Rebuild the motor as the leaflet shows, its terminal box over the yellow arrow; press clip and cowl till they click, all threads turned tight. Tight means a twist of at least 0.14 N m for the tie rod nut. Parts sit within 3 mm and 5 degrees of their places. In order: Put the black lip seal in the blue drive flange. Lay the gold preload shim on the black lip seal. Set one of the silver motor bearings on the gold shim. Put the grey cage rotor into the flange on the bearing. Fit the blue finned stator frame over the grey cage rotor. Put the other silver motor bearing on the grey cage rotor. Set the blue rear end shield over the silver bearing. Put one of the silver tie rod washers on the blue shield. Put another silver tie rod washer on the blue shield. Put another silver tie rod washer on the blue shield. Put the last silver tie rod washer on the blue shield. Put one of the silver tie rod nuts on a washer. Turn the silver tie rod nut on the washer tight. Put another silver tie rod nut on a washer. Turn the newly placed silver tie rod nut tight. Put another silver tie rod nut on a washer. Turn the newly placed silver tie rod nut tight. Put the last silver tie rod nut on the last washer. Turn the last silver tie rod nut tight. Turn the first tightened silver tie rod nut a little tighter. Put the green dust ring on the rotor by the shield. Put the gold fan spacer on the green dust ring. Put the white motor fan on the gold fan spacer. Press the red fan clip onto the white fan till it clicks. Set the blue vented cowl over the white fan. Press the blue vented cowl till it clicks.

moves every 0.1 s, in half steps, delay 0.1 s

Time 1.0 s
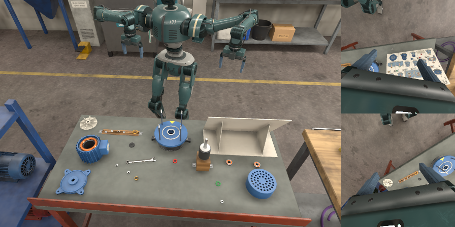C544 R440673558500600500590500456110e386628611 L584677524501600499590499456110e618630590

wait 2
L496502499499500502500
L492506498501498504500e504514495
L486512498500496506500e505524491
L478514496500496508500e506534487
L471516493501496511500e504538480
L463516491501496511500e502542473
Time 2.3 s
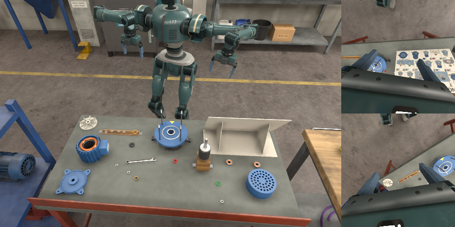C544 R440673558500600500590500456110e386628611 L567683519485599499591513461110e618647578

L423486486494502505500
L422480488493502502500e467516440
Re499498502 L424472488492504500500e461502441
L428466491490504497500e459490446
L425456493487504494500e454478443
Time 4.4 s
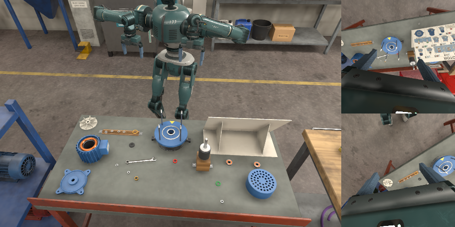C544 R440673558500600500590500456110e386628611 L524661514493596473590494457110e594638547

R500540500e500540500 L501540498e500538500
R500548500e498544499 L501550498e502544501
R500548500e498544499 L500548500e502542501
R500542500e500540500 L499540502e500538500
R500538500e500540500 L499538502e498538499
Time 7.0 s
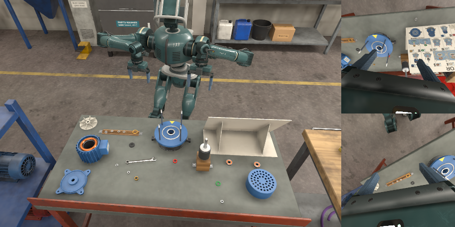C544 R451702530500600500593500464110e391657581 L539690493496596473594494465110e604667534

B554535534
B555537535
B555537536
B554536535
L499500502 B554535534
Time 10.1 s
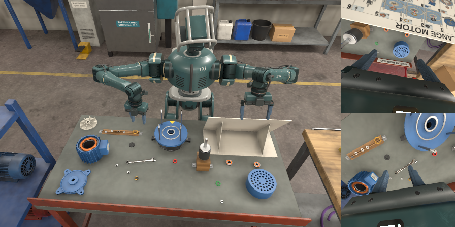C544 R451716455501600499596499472052e399673510 L598690435503596473600494493110e651667491

R442576512499506502500
R462586508500504500500
R480594505
R493596502
R498598501e500514494
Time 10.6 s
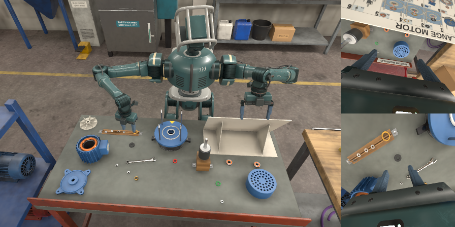C544 R437737458500600500594500467052e395681521 L598690435503596473600494493110e651667491

R498592499e501512488
R500578500e504512487
R502560501
R500532500
R498510499
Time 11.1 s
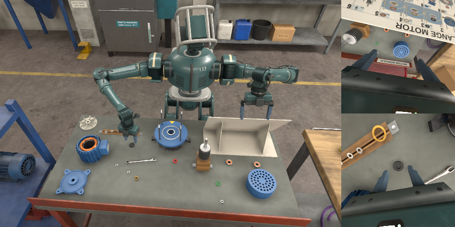C544 R437760458500600500594500467052e395684518 L598690435503596473600494493110e651667491

hold
hold
R501512498499500502500
R501526496
R501532496
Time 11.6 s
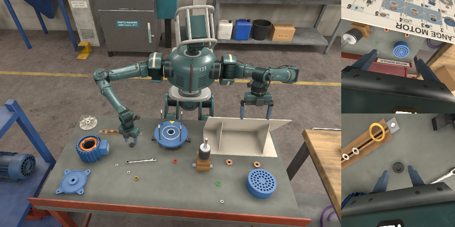C544 R437764458499600500594500467052e395685517 L598690435504596473600494493110e651667491

R499526498
R498516499
hold
hold
R500500500500500500470
hold
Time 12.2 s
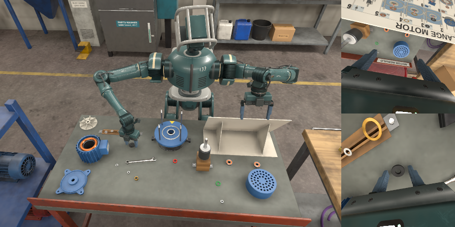C544 R437768457499600500594500467052e396687516 L598690435504596473600494493110e651667491

hold
hold
hold
hold
hold
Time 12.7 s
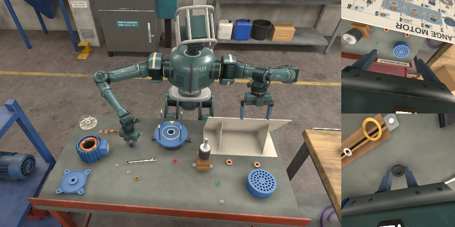C544 R437768457499600500594500467033e396687516 L598690435504596473600494493110e651667491

hold
R500468500
R502434501
R504410501
R507400504
R520400510500498500500
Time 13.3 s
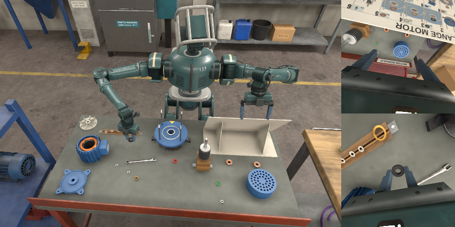C544 R437753458499600499594500467033e395684519 L598690435504596473600494493110e651667491

R539408518500494500500
R563432527502492501500e505476483
R584458535502490499500
R596478534501488498500
R602488528500486500500
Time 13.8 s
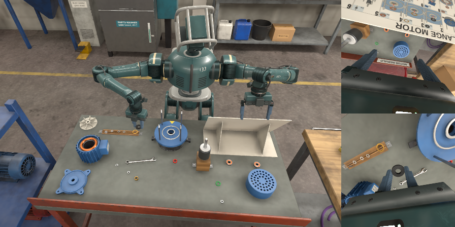C544 R453734465499600499596501474033e396678517 L598690435504596473600494493110e651667491

R608492517500486500500
R609492505501488498500
R607494498501488498500e563480400
R603498491501488498500e572482404
R593518490501488498500e572496417
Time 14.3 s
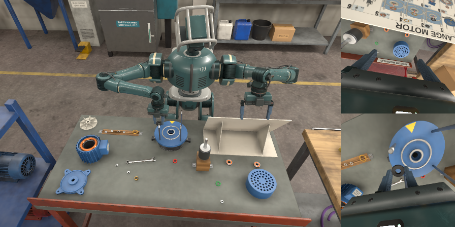C544 R482732468499600499599501486033e408674492 L598690435504596473600494493110e651667491

R579542492501490498500e563512433
R547552495
R518550497498498499500
R502530499
hold
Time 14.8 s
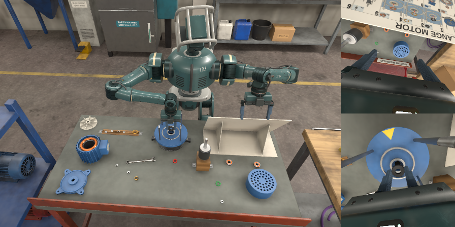C544 R497743467500600500600500492033e422677477 L598690435504596473600494493110e651667491

hold
hold
R498512501
R498522501502500499500
R498526501
R499524502500500500510
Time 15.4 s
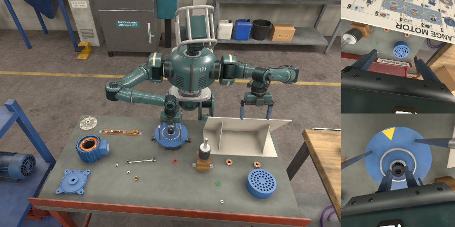C544 R496745467500600500600500492033e422679477 L598690435503596473600494493110e651667491

R499516502500500500509
hold
hold
R500498500
R500488500
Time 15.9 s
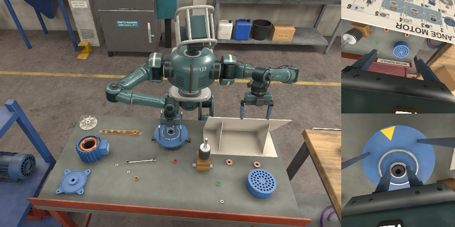C544 R496749468500600500600500492042e422681477 L598690435504596473600494493110e651667491

R500480500
R500486500
hold
hold
R500500500500500500460
R500500500500500500460
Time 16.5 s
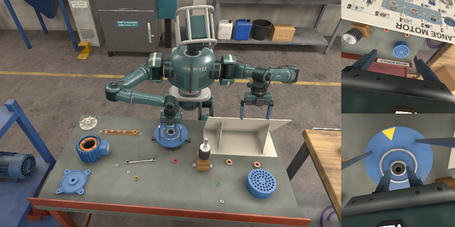C544 R496746468500600500600500492042e422680477 L598690435504596473600494493110e651667491

R500500500500500500462
hold
hold
hold
hold
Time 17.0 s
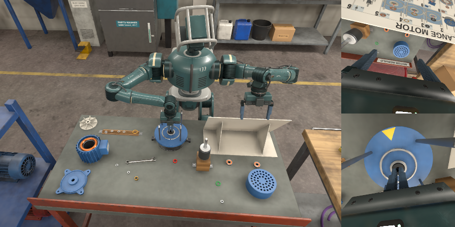C544 R496746468500600500600500492001e422680477 L598690435504596473600494493110e651667491

hold
hold
hold
R500508500
R502518501
R501522502
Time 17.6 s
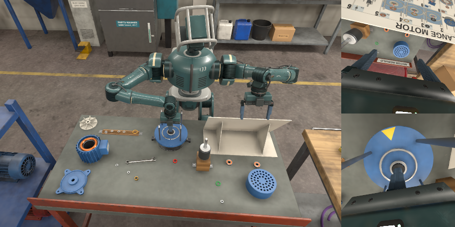C544 R496747468500600500600500492000e422680477 L598690435504596473600494493110e651667491

R499522504
R497530503
R496532501
R497532497
R499532496
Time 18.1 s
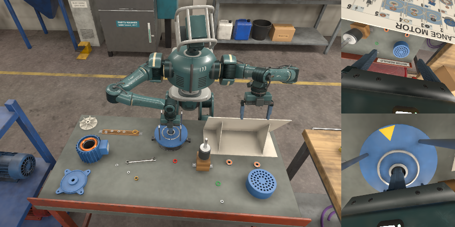C544 R496751468501600500600499492000e422683477 L598690435503596473600494493110e651667491

R503534497
R504534499500500500500
R501534502
R501534504
R499534502
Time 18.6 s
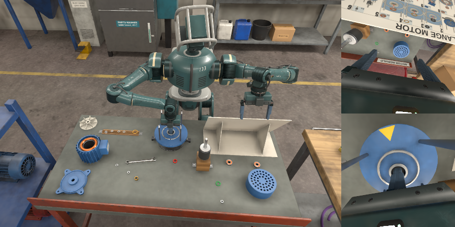C544 R496751468500600499600500492000e422683477 L598690436504596472600494493110e651667491

R500534500
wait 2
R500504500
R500472500
R496428501500504500500e496456507
R486404504500510500500e484442518
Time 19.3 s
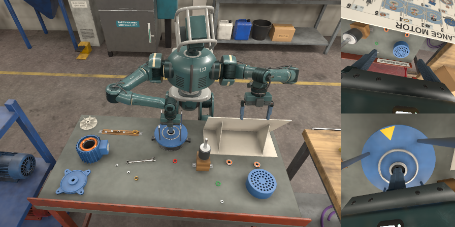C544 R496747468500600500600500492000e422682477 L598690435504596473600494493110e651667491

R462416510498530499500
R434440518500552500500
R415476525500566500500
R407508527500574500540
R407528527502576501540
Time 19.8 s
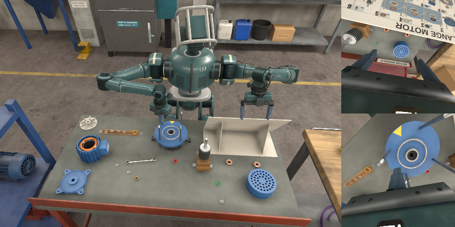C544 R480731472500600499587499451000e409673491 L598690435503596473600494493110e651667491

R405536526502576501540
R406536529499574502537
R408536529499574502500
R409538527500572500500
R411544526500570500500
